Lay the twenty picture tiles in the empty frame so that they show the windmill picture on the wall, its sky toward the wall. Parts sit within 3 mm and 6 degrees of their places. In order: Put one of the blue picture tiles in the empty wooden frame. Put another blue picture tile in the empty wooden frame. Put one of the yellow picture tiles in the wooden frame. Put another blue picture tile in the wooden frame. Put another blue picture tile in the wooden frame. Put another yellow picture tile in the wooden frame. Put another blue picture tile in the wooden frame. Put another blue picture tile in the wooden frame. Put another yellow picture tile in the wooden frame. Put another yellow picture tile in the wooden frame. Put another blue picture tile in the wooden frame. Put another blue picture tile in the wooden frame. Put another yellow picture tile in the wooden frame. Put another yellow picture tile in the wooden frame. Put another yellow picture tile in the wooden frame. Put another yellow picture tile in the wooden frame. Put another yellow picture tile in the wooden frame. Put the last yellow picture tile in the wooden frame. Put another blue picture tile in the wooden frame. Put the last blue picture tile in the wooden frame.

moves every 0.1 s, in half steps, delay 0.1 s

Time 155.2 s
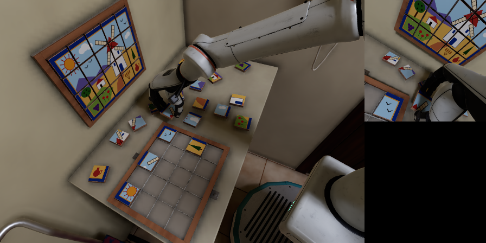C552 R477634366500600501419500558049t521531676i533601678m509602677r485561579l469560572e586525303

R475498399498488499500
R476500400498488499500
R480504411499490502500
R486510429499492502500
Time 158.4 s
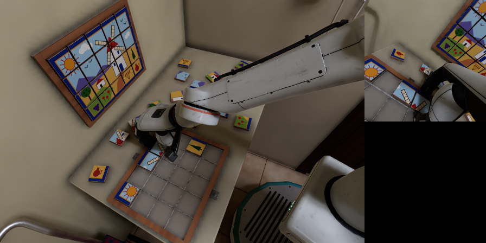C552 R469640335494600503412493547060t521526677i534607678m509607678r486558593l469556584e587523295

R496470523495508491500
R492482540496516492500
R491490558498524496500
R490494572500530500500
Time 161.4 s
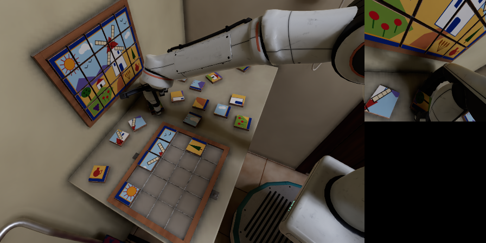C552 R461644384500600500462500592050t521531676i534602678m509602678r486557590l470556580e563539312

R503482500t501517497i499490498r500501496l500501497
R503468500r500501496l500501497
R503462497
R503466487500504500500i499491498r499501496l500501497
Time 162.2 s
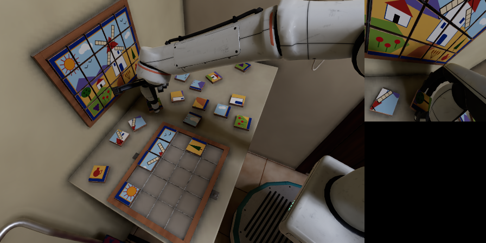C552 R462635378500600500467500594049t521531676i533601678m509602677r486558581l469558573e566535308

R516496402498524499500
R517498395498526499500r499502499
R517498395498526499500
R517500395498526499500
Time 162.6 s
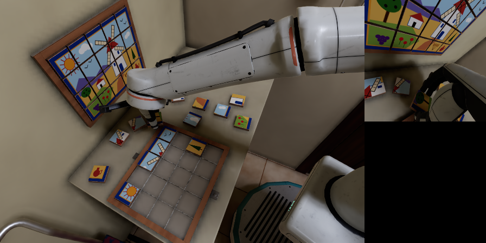C552 R465633357499600501485499599049t521531676i533601678m509602677r486560580l469559573e568532299

R517500398498526496500
R517500398498526496500
R517500395497526497500
R517500395498524499500
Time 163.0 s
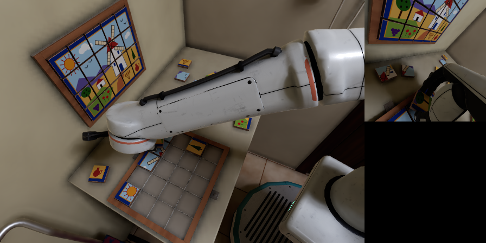C552 R467633335499600501505499600049t521531676i533601678m509602677r485561579l469559572e567532291

R519500396498524499500
R519500396497526497500
R517500398497526497500
R516500396497526497500
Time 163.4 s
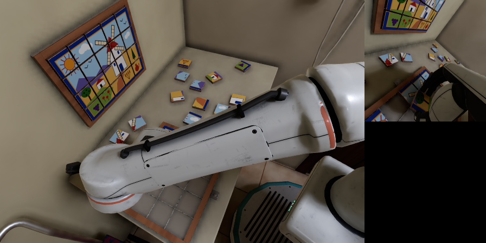C552 R470633312499600501524499597049t521531676i533601678m509602677r485561579l469559572e564533284

R517500398497524497500
R516506409497522500500
R514512423497518500500
R509512448497512497500
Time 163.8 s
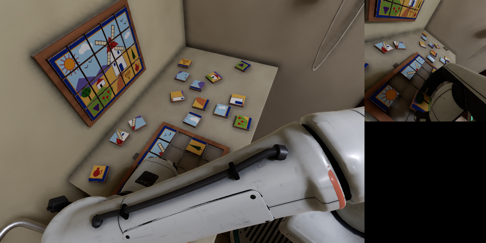C552 R473633291499600501541499591049t521531676i533601678m509602677r485561579l469559572e560537276

R506510468497508497500
R504504485
hold
hold
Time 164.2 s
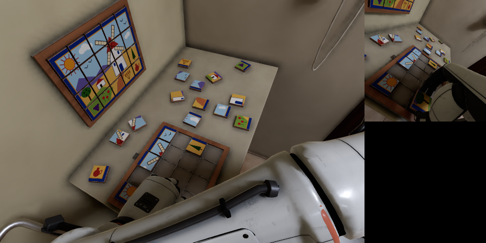C552 R474636282500600501547499588049t521531676i533601678m509602677r485561579l469559572e558539273

hold
R501510506492500504500
R500522510486500507500t501513498i500494499m500495499
R502522510488500508500t500505500i500498500m500498500
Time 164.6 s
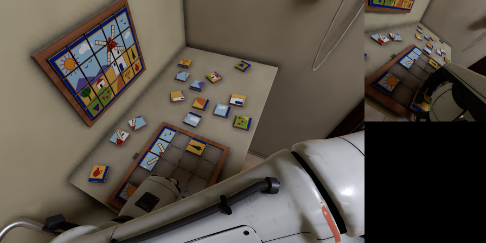C552 R474637282499600498547502588049t521531676i533601678m509602677r485561579l469559572e558539274

R503512505493500505500t500499500i500501500m500501500
R503504500496500502500t500499500i500501500m500501500
Rt500498500i500502500m500502500
R502498501t500497500i500503500m500503500r500500501l500500501
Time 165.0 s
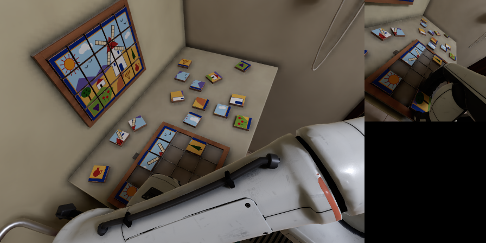C552 R473640283495600492547509588052t521529677i534602678m509603678r485561579l469559572e560537276

Ri500504500m500503500r500498503l501498503
Rr500499505l500498504
Rm500501500r501496506l501497507
R503496500t501498500i500502500m500502500r500498508l501499505
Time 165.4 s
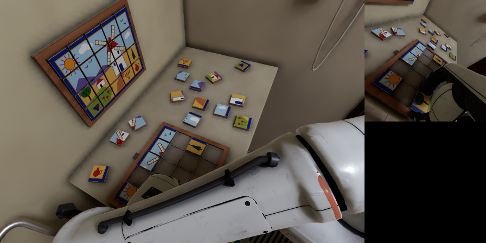C552 R473640283495600492547510588058t521527677i534606678m509606678r485559582l469558575e560537276

R503480500504500498500t501496500i500504500m500505500r500500505l501500504
R502464501511502496500r500500506l501500502
R507466511512506495500r500500503l500500502
R515480523511512493500r500500503l500500502
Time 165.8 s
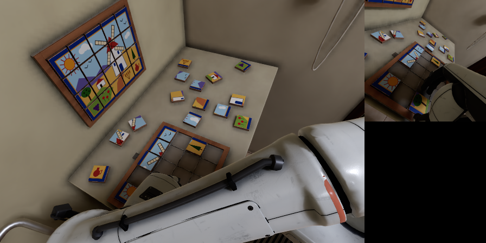C552 R473636284497600495548506588065t521523677i534610678m509610678r486558590l469557581e560537275

R527488543505520497500r500500502l500500502
R535492558501526498500
R541494570500532500500l501499501
R542496574501534498500l501499501
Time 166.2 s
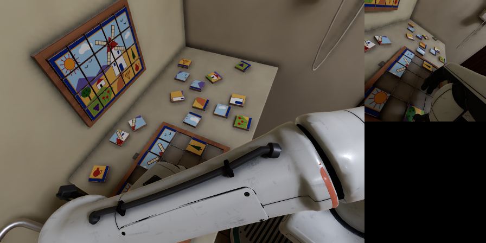C552 R479633292499600500560501580066t521523677i534610678m509611678r486557594l469556583e560537278

R546498577501534498500
R546498577501536498500
R544498578498536499500
R544500578498534499500
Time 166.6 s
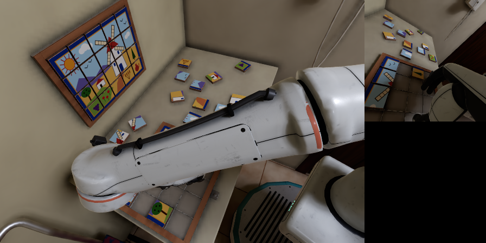C552 R487633306499600500576501565067t521523677i534610678m509611678r486557594l470555584e563534285

R546498577501534498500
R547498575501536498500
R544498575501536498500
R544500575501534498500
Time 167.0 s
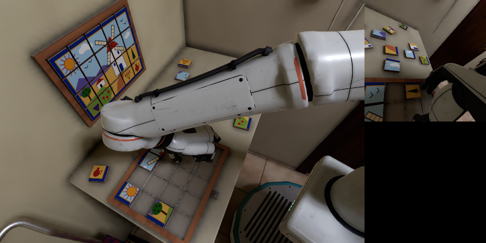C552 R498633325499600499592501539067t522523677i534610678m509611678r486557594l470555584e566533293

R546498577501534498500
R546498577501534498500
R546498577501534498500
R547500575501534498500
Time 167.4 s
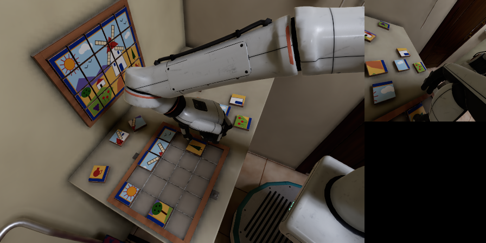C552 R508633341499600500599501513067t522523677i534610678m509611678r486557594l470555584e568533302

R544498575500534500500
R544498575500536500500
R546498577501534498500
R545502574501532498500
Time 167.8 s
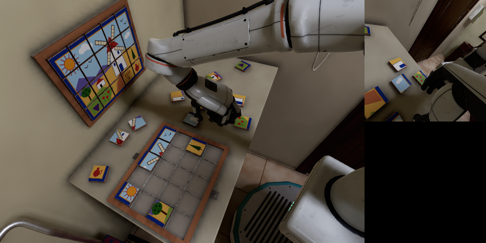C552 R518633358499600499599500486067t522523677i534610678m509611678r486557594l470555584e569534311

R540512564503530500500
R532520552502524501500
R525522536500516500500
R515516520500510500500
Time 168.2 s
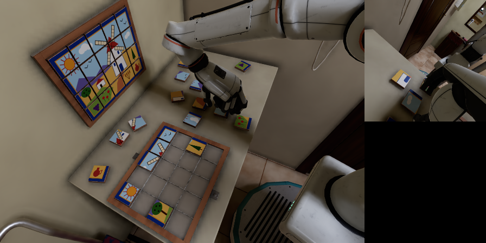C552 R526636372500600499593500464067t522523677i534610678m509611678r486557594l470555584e570537320

R506506508503504500500
R503500503
hold
hold
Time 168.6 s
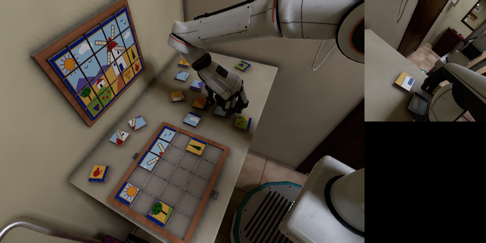C552 R528638375500600500591500459067t522523677i534610678m509611678r486557594l470555584e570538322

hold
hold
R501498498
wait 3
R502516501
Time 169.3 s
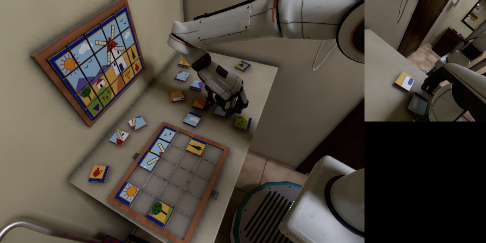C552 R528638375500600500591500460067t522523677i534610678m509611678r486557594l470555584e570538322

R503532503t500503500i500497500m500497500
R503530500t500509500i500492500m500492500
R503516500t500501500i500498500m500497500
R503508500t500505499i500498499m500498499r500500499l500500499
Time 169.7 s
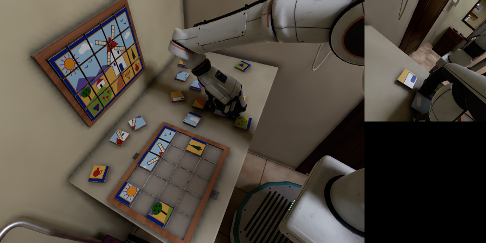C552 R528643375500600500591500460056t522528677i534605678m509606678r486557594l470555584e569539323

Rt500511498i499495499m500495499r500500496l501501497
Rt501518497i499491499m500492498l501501496
Rr500500496l501501496
Rt501515497i499492499m500492498r500500496l501501497
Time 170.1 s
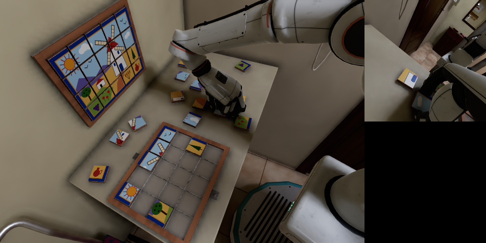C552 R528644375500600500591500460050t521532676i533604678m509604677r486557590l470556581e568540323

Ri499491499r500500496l501501497
R501500498t501515497r500501496l500501497
R501492498r500501496l500501497
R501482498499498502500
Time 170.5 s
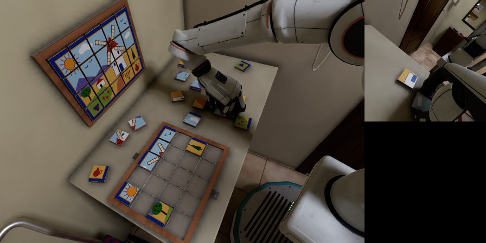C552 R528644375500600500591500460050t522532676i533603678m509603677r486557586l470558577e568540323

R503470500r499501496l500501497
R501464498
R497462495500494500500
R489466488500486500500r500502498l500501498
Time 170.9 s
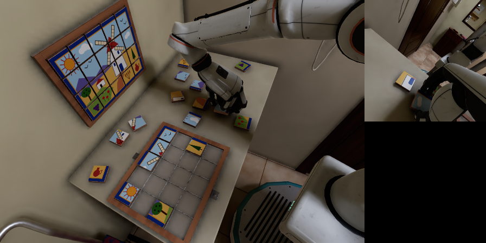C552 R528638375499600500592500461050t521532676i533603678m509603677r486558582l469559574e570538322

R481474482501478498500
R475484477501472498500
R469492472500468500500r499502499
R467496470500464500500
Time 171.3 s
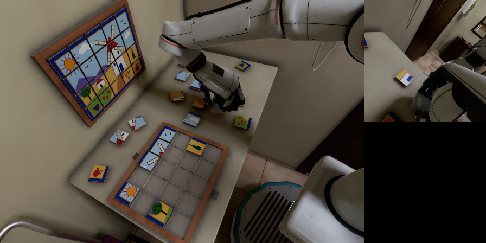C552 R523633371500600500598500478050t521532676i533603678m509603677r486560580l469560572e570536318

R467498468500462500500
R467500468500462500500
R467498468500462500500
R467498468502464501500
